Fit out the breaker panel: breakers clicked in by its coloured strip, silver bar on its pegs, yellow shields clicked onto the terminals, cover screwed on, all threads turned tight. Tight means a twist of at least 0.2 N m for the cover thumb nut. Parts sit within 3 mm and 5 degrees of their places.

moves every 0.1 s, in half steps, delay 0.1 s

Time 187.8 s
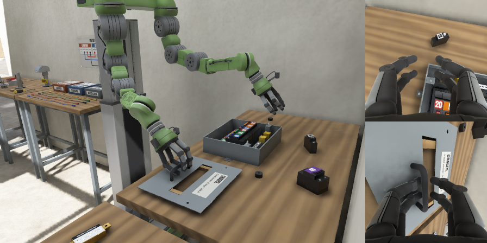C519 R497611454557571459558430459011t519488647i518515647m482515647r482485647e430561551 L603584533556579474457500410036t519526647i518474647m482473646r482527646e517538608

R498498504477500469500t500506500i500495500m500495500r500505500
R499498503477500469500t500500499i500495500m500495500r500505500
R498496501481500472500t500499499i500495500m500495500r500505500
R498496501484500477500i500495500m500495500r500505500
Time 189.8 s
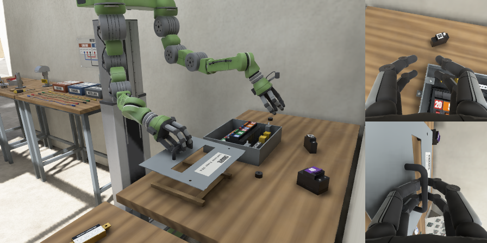C519 R502590457575538446531408478000t519493646i518501643m482504644r482495645e425565563 L603584533556579474457500410036t519526647i518474647m482473646r482527646e517538609

R573462549
R571470558498500497500
R567472565
R563476572496498498500
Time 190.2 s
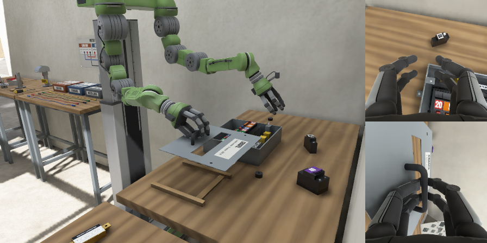C519 R518582467575537446531407479000t519493646i518501643m482504644r482495645e427563565 L603584533556579474457500410036t519526647i518474647m482473646r482527646e517538608

R562478573
R560482574
R561484575
R561486575498500497500
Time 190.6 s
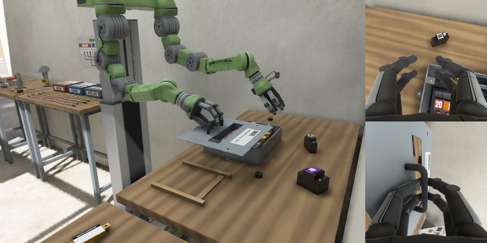C519 R532579482576537446531407480000t519493646i518501643m482504644r482495645e427561568 L603584533556579474457500410036t519526647i518474647m482473646r482527646e517538609

R558488577
R554490580498498497500
R551492579
R546496582
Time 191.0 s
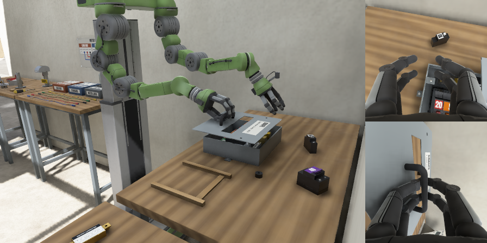C519 R545577498576535446530407481000t519493646i518501643m482504644r482495645e429561569 L603584533556579474457500410036t519526647i518474647m482473646r482527646e517538608

R537502585497500499500
R526508587
R513516581499498498500
R507530554
